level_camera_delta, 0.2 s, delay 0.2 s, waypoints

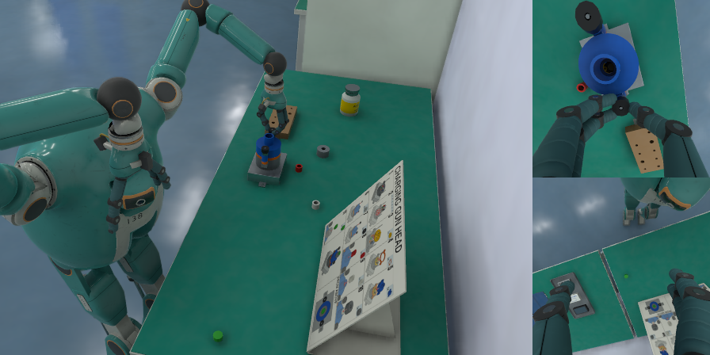R -232 672 720, 0 100 0, 47 0 88, 126, tips 0 -75 146, 12 74 147, -12 74 147. L 49 929 1367, 0 100 0, -83 0 55, 14, tips 0 18 144, 12 -14 146, -12 -12 145. Base. Camera 1067, 2 64 77, 100 -3 0

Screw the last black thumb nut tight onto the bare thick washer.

R499500501 L500499501500501500513t500507500i500492500m500490500 B500500500
